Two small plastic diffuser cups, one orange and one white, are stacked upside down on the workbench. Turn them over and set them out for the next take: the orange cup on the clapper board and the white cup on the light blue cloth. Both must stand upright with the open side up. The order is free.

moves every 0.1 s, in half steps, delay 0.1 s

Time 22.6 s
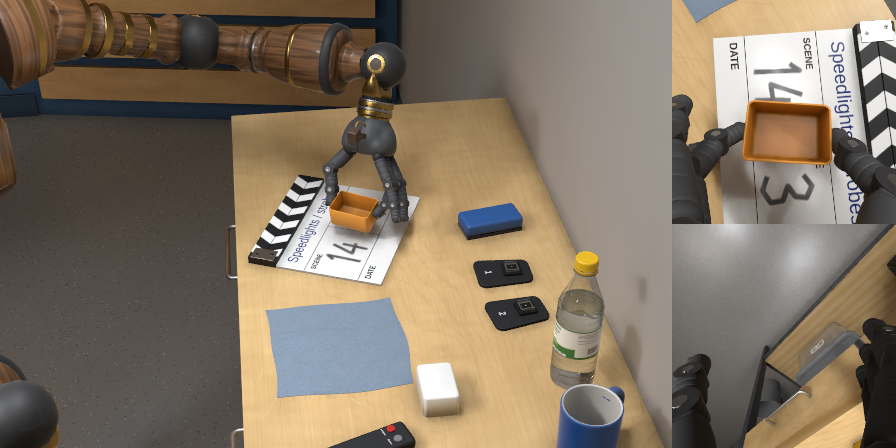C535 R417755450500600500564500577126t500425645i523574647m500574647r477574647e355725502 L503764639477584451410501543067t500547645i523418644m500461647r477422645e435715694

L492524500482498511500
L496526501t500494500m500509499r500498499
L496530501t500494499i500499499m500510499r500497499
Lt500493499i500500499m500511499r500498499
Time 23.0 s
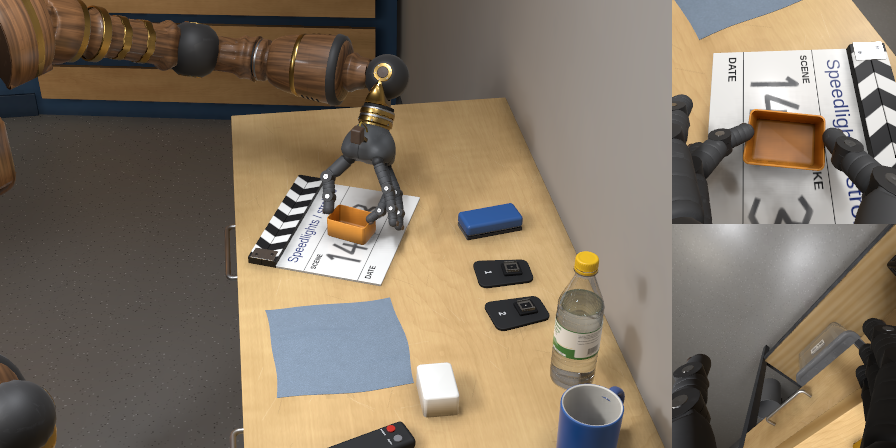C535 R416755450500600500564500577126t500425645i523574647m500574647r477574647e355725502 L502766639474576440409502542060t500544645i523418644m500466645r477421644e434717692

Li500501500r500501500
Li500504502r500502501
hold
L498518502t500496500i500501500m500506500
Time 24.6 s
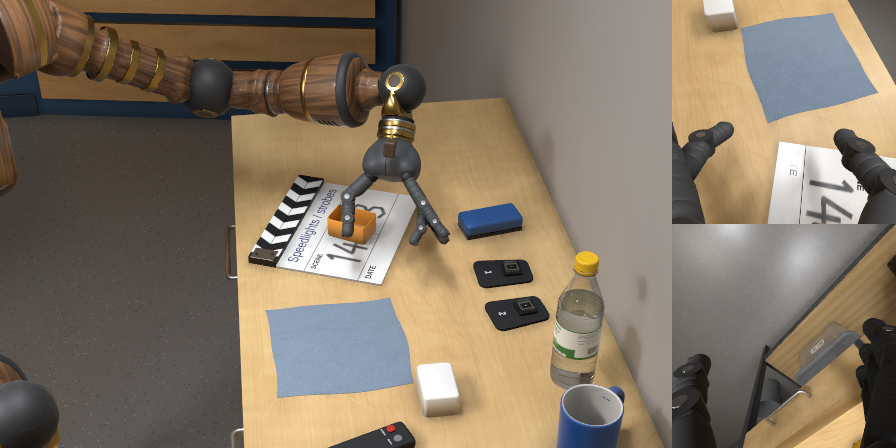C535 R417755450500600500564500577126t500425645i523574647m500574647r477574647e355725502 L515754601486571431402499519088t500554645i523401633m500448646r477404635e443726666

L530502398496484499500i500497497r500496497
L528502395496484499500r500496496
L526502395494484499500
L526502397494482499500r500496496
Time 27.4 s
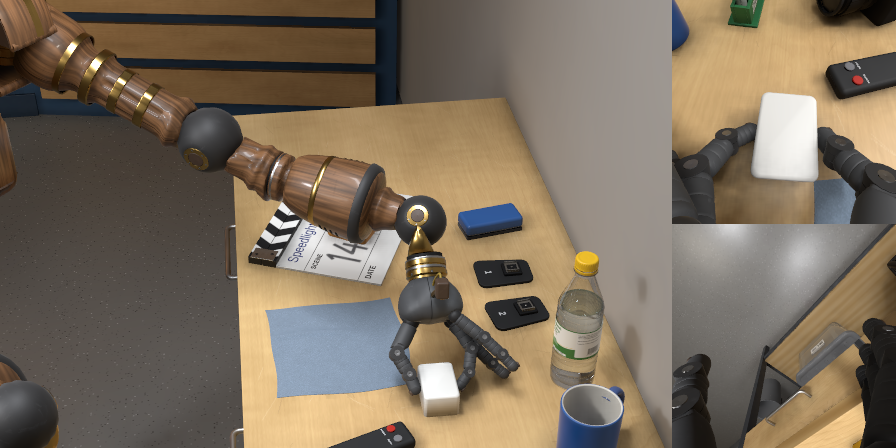C535 R417755450500600500564500577126t500425645i523574647m500574647r477574647e355725502 L531772540508564424400500490046t500537645i523399630m500473647r477403634e448716616

Lt500492499i500506505r500505504
L500496500i500506505r500505504
L500482500502502498500i500507505r500505504
L498468502508504500500
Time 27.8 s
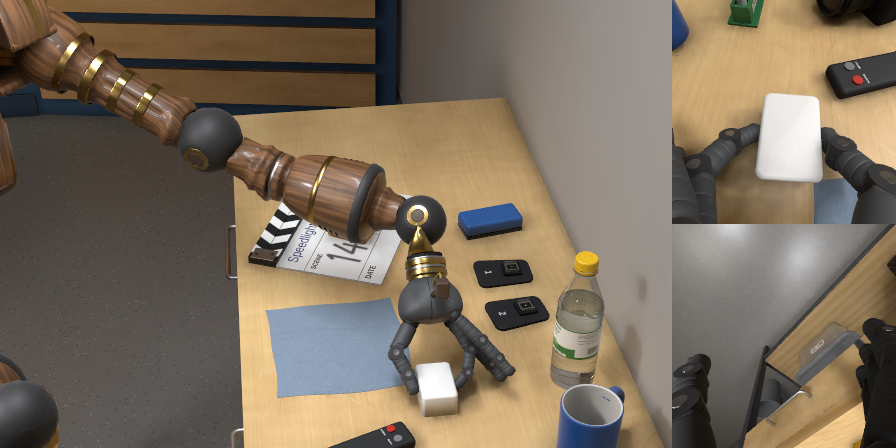C535 R417755450500600500564500577126t500425645i523574647m500574647r477574647e355725502 L531771540507565424400500490045t500537645i523406637m500474646r477408638e448717616

L495466503519508497500
L493470505527512497500i500505503
L489472506531514496500
L484474507533514496500i500505503
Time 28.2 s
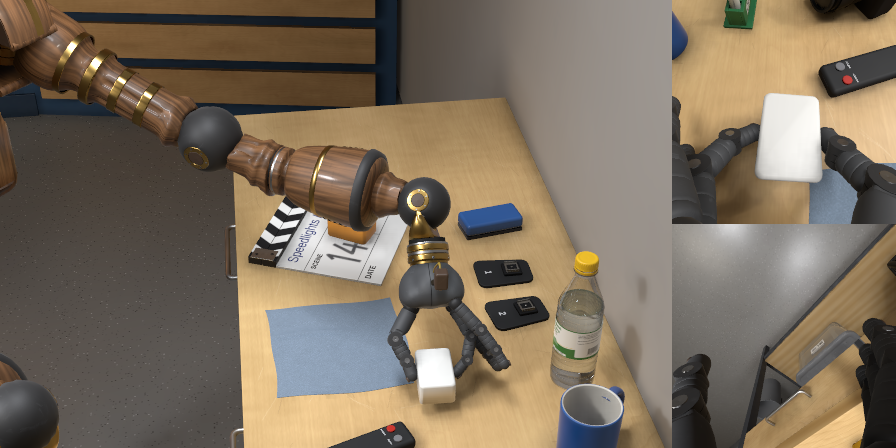C535 R417755450500600500564500577126t500425645i523574647m500574647r477574647e355725502 L530765542504576435400503498045t500537645i523412641m500474646r477413641e449713613

L482478509535514497500
L482480511536514495500
L480484510534512494500i500502501
L479486512534512494500
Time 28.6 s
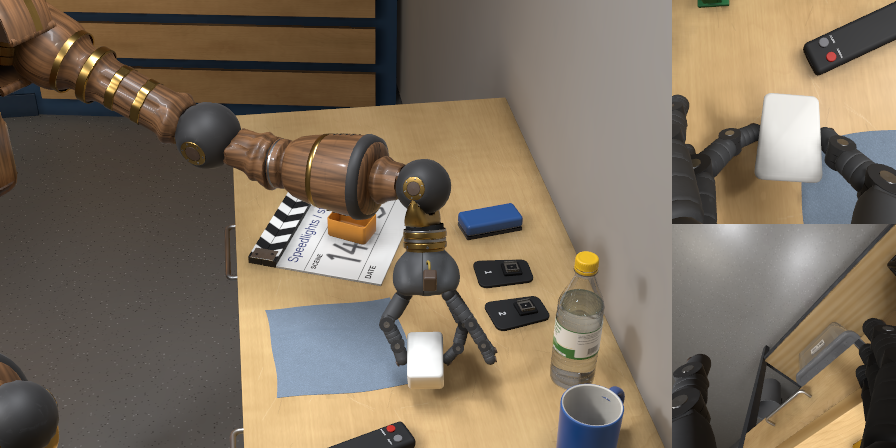C535 R417755450500600500564500577126t500425645i523574647m500574647r477574647e355725502 L526761544502590456401506509045t500537645i523416643m500474646r477413641e448710608

L477488512536514495500
L477488512536514495500i500502501
L477492512536512495500
L477494512534512494500
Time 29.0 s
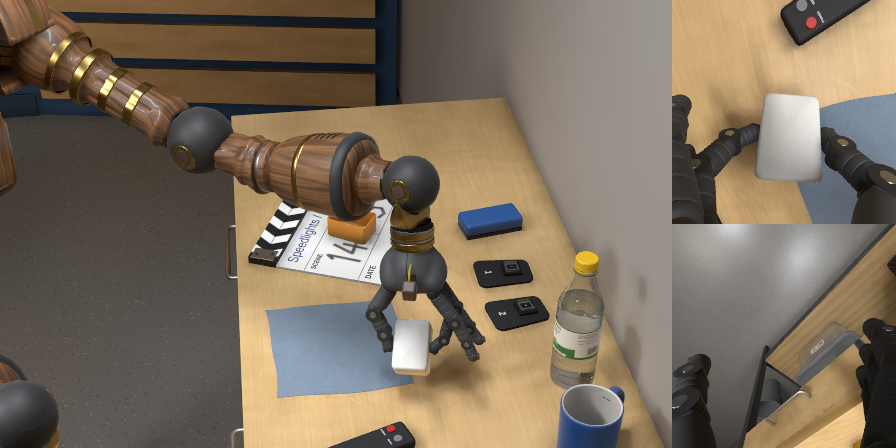C535 R417755450500600500564500577126t500425645i523574647m500574647r477574647e355725502 L521759548503598481402507521045t500537645i523418644m500474646r477413641e445709601

L478496510534512494500
L478498510536512493500
L478500510534512490500
L478502510534512490500
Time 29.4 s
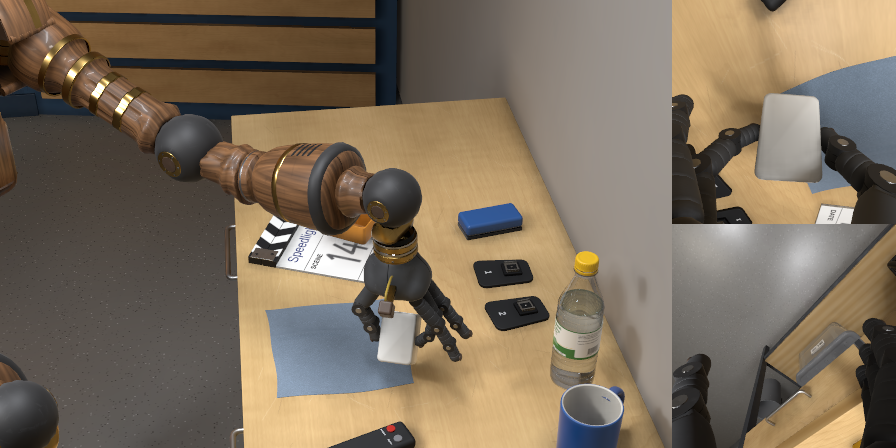C535 R417755450500600500564500577126t500425645i523574647m500574647r477574647e355725502 L517758550508599507405506531045t500537645i523418644m500474646r477413641e441709595

L477506512534512490500
L478508510534512490500
L478512510534512490500
L478514508533512488500
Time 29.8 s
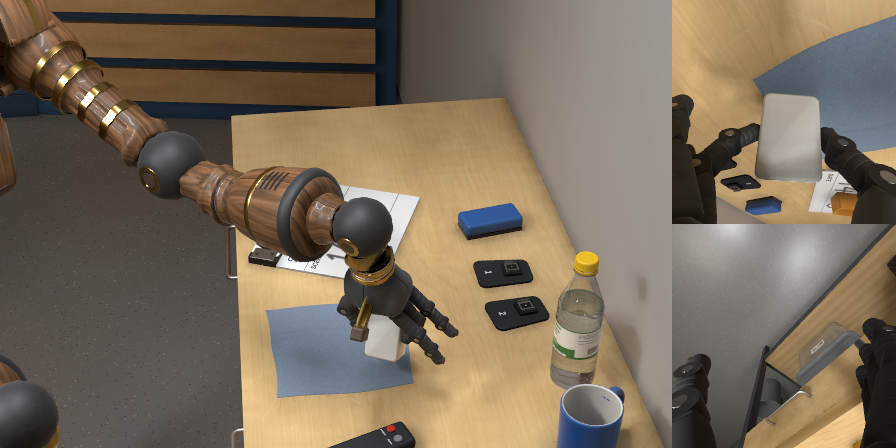C535 R417755450500600500564500577126t500425645i523574647m500574647r477574647e355725502 L512759553517594531409504541045t500537645i523418644m500474646r477413641e435713589

L480518508533514488500
L482520509533514488500
L484524509527510489500
L487526506520508490500
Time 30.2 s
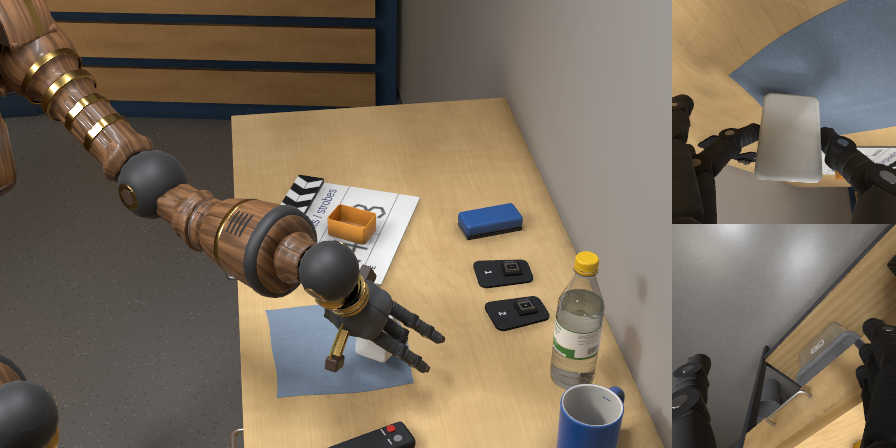C535 R417755450500600500564500577126t500425645i523574647m500574647r477574647e355725502 L508764556530582550414501551045t500537645i523418644m500474646r477413641e428719585

L493522503511506494500
L498518502504502499500
L500510502
hold
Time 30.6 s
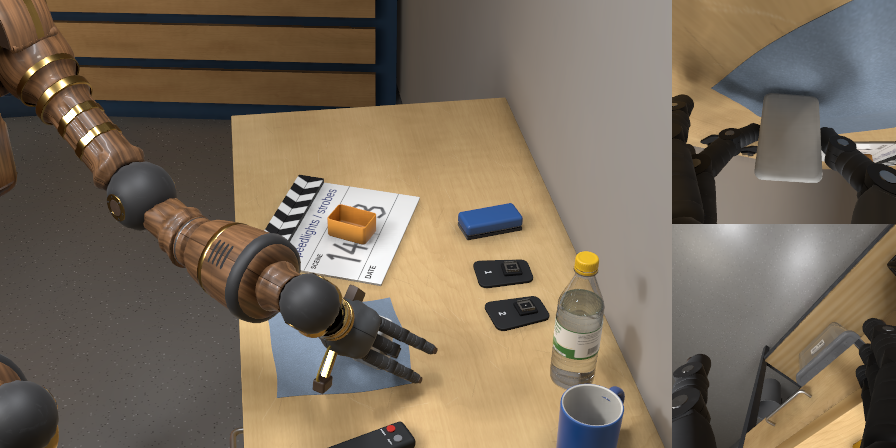C535 R417755450500600500564500577126t500425645i523574647m500574647r477574647e355725502 L507768556534576555415500553045t500537645i523418644m500474646r477413641e426720585

hold
hold
L500500500
Lt500494499i500501500m500508498
L500498500498500500500t500498500m500503500r500499500
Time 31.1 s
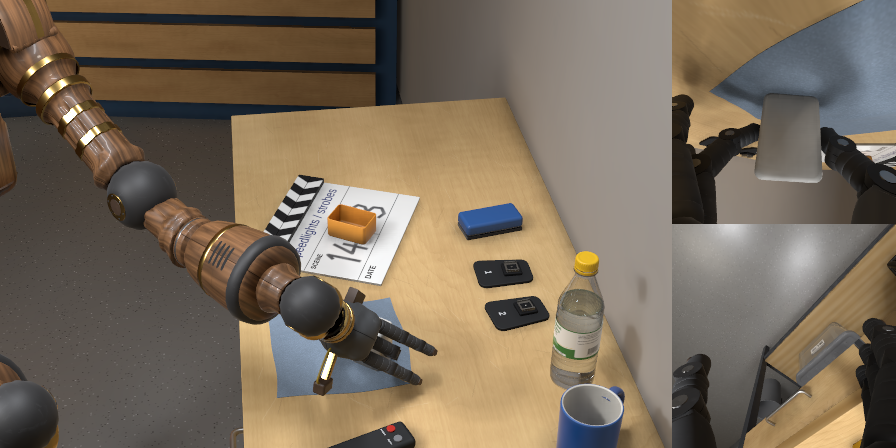C535 R417755450500600500564500577126t500425645i523574647m500574647r477574647e355725502 L507768556534577555415500553045t500537645i523419644m500474646r477413641e426720585

L500496502498500502500t500501500i500499500m500499500
Lt500502500i500499500m500498500
Lt500504500m500497500
L500500500493500503500t500505500m500496500
